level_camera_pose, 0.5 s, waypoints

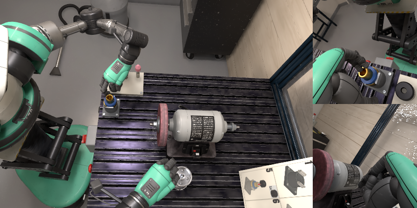R 82 662 153, 43 71 55, 53 -70 49, 0, tips 21 44 80, 17 48 125, 6 44 75, -10 40 66, -22 39 60. L -105 767 478, -1 100 1, 68 0 73, 60, tips 14 -9 124, 24 -84 125, 6 -84 125, -10 -41 66, -21 -39 59. Base. Camera 893, 7 88 46, 100 -8 0
R521666288543571555553430549000t500500500i500500500m500500500r500500500l500500500 L474692369499600501568500573060t500500500i500500500m500500500r500500500l500500500 B500500500

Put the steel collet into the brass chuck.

R520666288543571555553430549000 L482700395500600500564500577060i500499500m500500501r500501500l500500501
